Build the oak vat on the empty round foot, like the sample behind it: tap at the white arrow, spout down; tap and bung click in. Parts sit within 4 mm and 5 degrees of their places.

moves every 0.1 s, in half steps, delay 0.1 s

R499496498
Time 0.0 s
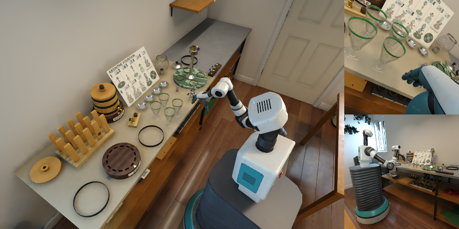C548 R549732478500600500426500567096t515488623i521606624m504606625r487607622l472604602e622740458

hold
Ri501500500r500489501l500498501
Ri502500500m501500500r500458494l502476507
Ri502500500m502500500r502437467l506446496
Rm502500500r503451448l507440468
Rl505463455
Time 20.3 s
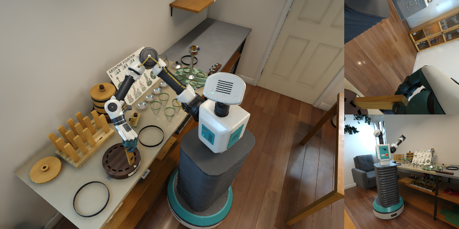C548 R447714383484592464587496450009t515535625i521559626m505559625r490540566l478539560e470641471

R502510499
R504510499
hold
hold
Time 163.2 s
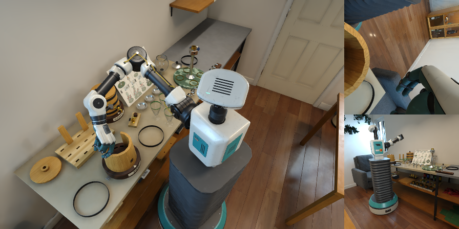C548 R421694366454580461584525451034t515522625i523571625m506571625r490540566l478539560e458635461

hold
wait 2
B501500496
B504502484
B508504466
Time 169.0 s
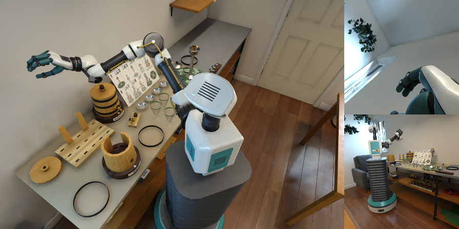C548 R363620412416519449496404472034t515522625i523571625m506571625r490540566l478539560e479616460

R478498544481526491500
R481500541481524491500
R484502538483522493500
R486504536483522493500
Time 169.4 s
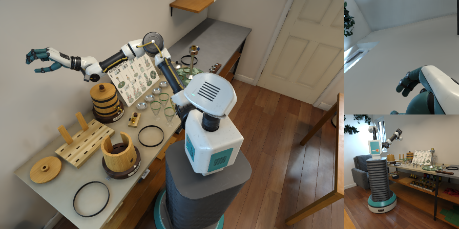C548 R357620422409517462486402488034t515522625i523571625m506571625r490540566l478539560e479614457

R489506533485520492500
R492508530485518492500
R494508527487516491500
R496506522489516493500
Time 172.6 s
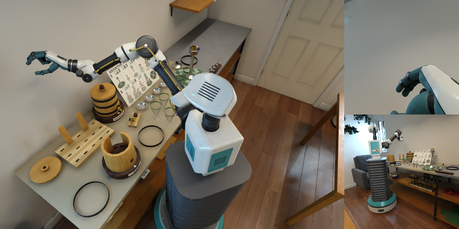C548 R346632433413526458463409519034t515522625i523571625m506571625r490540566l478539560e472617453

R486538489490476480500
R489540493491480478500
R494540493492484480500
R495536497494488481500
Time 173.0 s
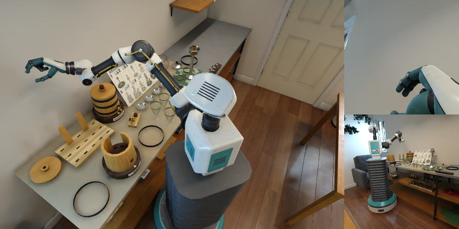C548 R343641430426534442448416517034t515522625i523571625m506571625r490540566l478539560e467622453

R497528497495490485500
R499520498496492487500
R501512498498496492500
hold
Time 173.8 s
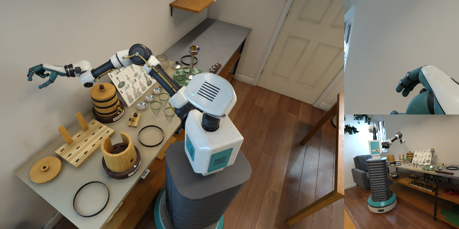C548 R342649430436541435436425516034t515522625i523571625m506571625r490540566l478539560e464626454

R506494498
R508488498503502503500
R510478499504504507500
R515468500507508508500
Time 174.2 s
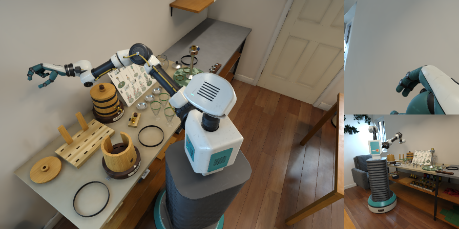C548 R342648430434541436437424516034t515522625i523571625m506571625r490540566l478539560e465625454

R520458502509510510500
R525452501512512511500
R529450500514512512500
R534450496516512512500
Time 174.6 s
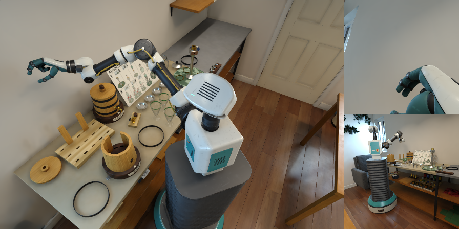C548 R345640431428540444444419515034t515522625i523571625m506571625r490540566l478539560e470621456

R538450495518510511500
R543452489519510509500
R546456486519508509500
R547462482519506507500
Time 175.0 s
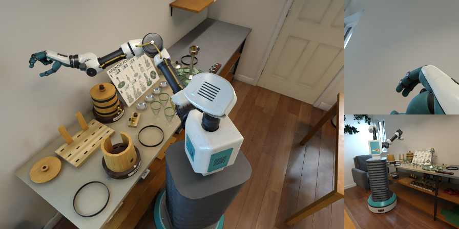C548 R354630430420541456452413507034t515522625i523571625m506571625r490540566l478539560e481615460

R545468482519502507500
R542472481516502506500
R537478483514500504500
R529482485511500503500
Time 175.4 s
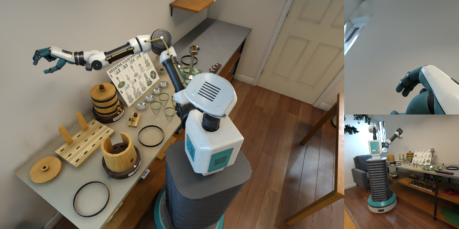C548 R361626427418542461455411499034t515522625i523571625m506571625r490540566l478539560e487614462

R520488490507500502500
hold
hold
hold
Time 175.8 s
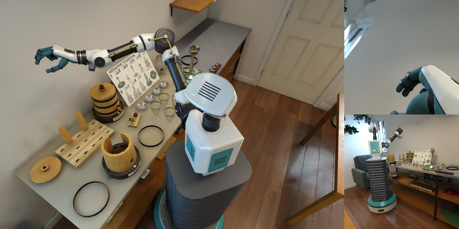C548 R364624426417542463456410495034t515522625i523571625m506571625r490540566l478539560e490613464

R503496497
hold
R503496497
R501498498498498501500
R498502499495498497500
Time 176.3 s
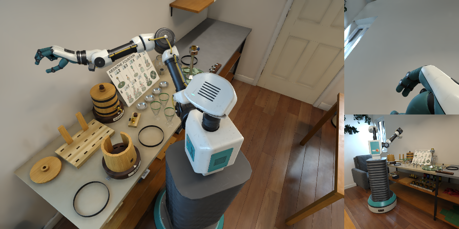C548 R364624426417542462456410495034t515522625i523571625m506571625r490540566l478539560e490613464

R494506500493496496500
R491510498490496495500
R489514499488494493500
R487518500485492492500
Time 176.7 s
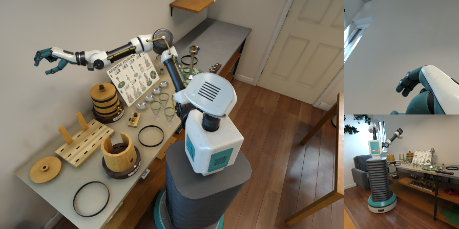C548 R362626426420543458453412499034t515522625i523571625m506571625r490540566l478539560e489614464

R485522500483490491500
R485526500479490487500
R485530500477490486500
R485534498476490484500
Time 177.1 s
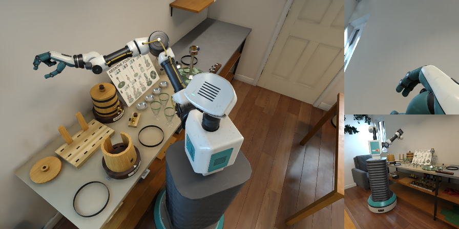C548 R358633426428543446445417509034t515522625i523571625m506571625r490540566l478539560e483618464

R487538498476488482500
R489542499477486480500
R489546499477486480500
R491546498477488478500
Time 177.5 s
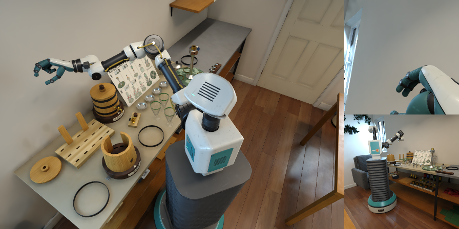C548 R356641425438542434434426515034t515522625i523571625m506571625r490540566l478539560e479621464

R495548497476490476500
R497546497478490475500
R499548496480490477500
R501548498480492477500
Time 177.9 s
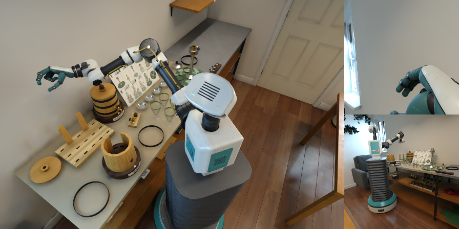C548 R354651425450540423422441520034t515522625i523571625m506571625r490540566l478539560e475626465

R502546499482492476500
R504540499485494477500
R504536499488494481500
R505530496489496485500
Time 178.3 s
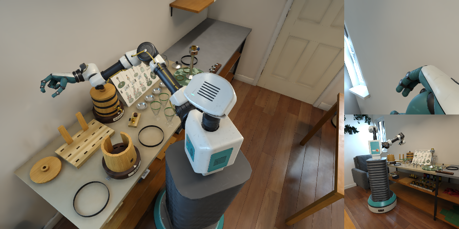C548 R354661425461538416412457522034t515522625i523571625m506571625r490540566l478539560e471631465

R506522498492498488500
R506516498495498491500
R504508499498498494500
R504502499499500496500
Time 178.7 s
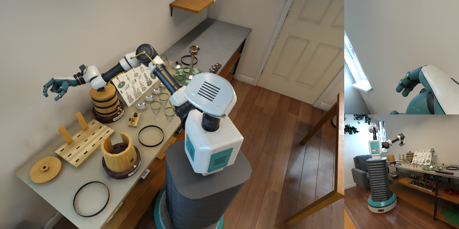C548 R355666425466537414408466522034t515522625i523571625m506571625r490540566l478539560e470633466

R503498497
hold
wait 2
R503496497501500502500
R505496496503498503500
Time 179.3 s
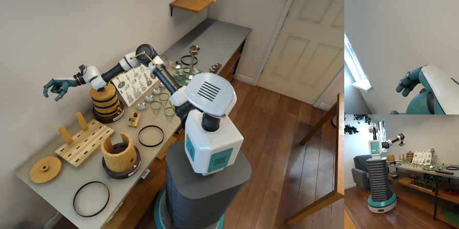C548 R355667425466537414408467522034t515522625i523571625m506571625r490540566l478539560e470634466

R505498494510496505500
R507498494514496506500
R506500492521496508500
R508500491527494513500
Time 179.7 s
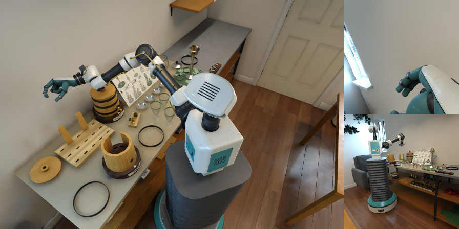C548 R355667424467541415409464518034t515522625i523571625m506571625r490540566l478539560e470634466

R507502489532492515500
R507504489537490518500
R507506489544488520500
R508506491549486523500
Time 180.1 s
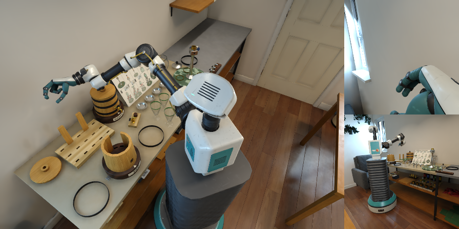C548 R356669423466558426413450501034t515522625i523571625m506571625r490540566l478539560e470633466

R508508493554484526500
R507510496557484529500
R506510498562482532500
R506510500566480532500
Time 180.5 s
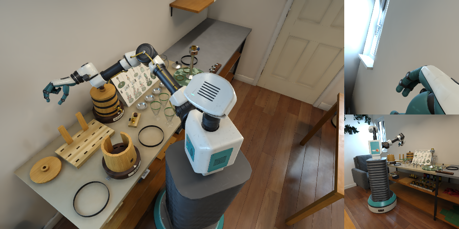C548 R356672423461574444423441475034t515522625i523571625m506571625r490540566l478539560e470633466

R504508505571478535500
R501508510574476536500
R498506515579474539500
R497504518581474540500
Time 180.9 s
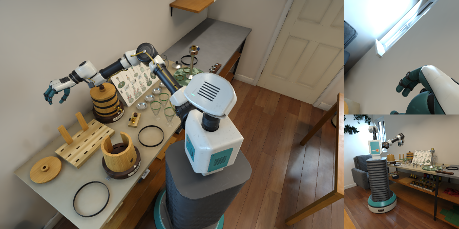C548 R356675426446582481448449431034t515522625i523571625m506571625r490540566l478539560e471632465

R496498520584472542500
R494494523586470543500
R492488523590468542500
R490484524592466541500
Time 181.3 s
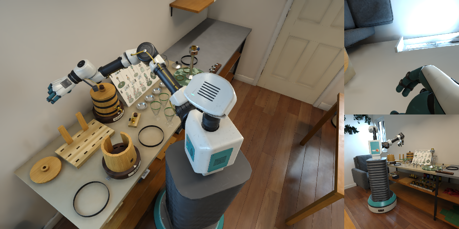C548 R353675431426566510472483406034t515522625i523571625m506571625r490540566l478539560e471631465

R489480524594466543500
R490476522594466541500
R491470519596466540500
R491466517599464539500
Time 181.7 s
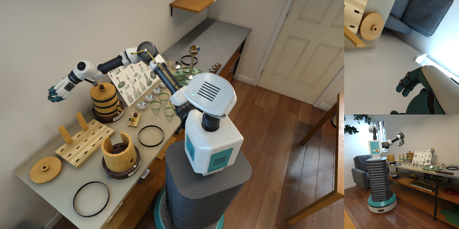C548 R349670437405524521492549413034t515522625i523571625m506571625r490540566l478539560e472630465

R491466513599464537500
R494464508598464535500
R495462506598464535500
R499464502598466533500
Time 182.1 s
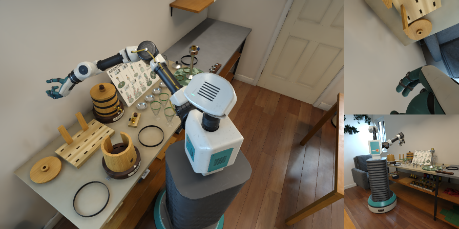C548 R347662439401488499489592463034t515522625i523571625m506571625r490540566l478539560e472628465

R500468500600468533500
R503470495599468531500
R504472493597470529500
R507478494594472526500
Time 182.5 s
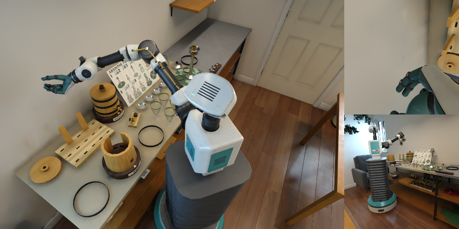C548 R346656438408478468472594518034t515522625i523571625m506571625r490540566l478539560e473628464

R507482494591474525500
R508486493589476523500
R509488495586476522500
R510492497584478521500
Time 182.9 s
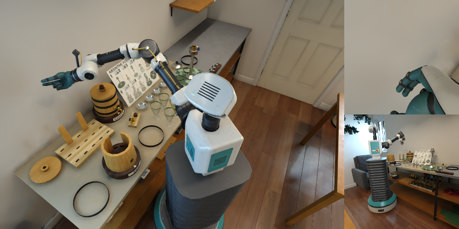C548 R347654436421496439446553565034t515522625i523571625m506571625r490540566l478539560e474626464

R508496500579480520500
R508498500574482517500
R508498500570484517500
R509498502565486516500
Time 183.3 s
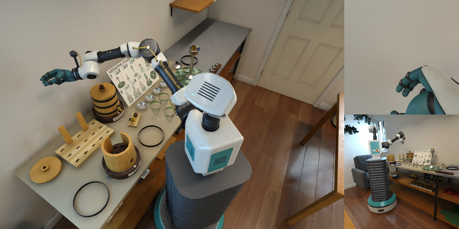C548 R348654437429522433432505573034t515522625i523571625m506571625r490540566l478539560e474626464

R509500502560486513500
R509500503554488513500
R507500504549490510500
R506500505543492510500
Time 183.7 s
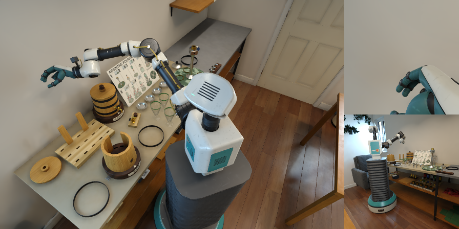C548 R349655438432542440427469561034t515522625i523571625m506571625r490540566l478539560e475625464

R505500503536492508500
R505502503531494507500
R506500500525496505500
R506500500518498503500
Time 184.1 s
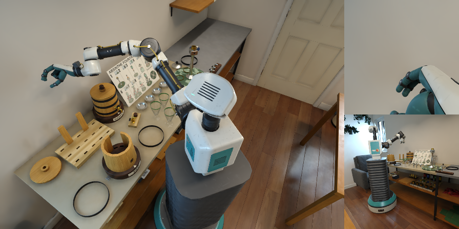C548 R349657440432553449426451547034t515522625i523571625m506571625r490540566l478539560e475625464

R506498498511498503500
hold
hold
R503498497
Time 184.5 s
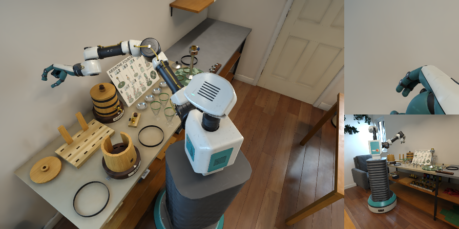C548 R349657441432555451426447543034t515522625i523571625m506571625r490540566l478539560e475625464

hold
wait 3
R505498494
hold
hold
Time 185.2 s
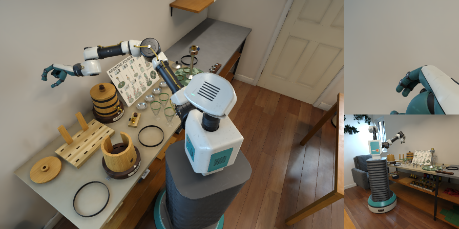C548 R349657441432555451426448543034t515522625i523571625m506571625r490540566l478539560e475625464

hold
hold
R506496492496500501500
R508490485488498502500
R508482479475496501500
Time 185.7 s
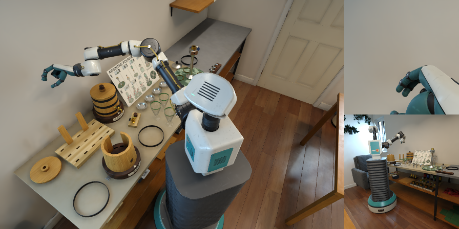C548 R350656440432553449426449544034t515522625i523571625m506571625r490540566l478539560e475626465

R510474472467496502500
R512468465457496503500
R514458462446494502500
R516450462438492502500
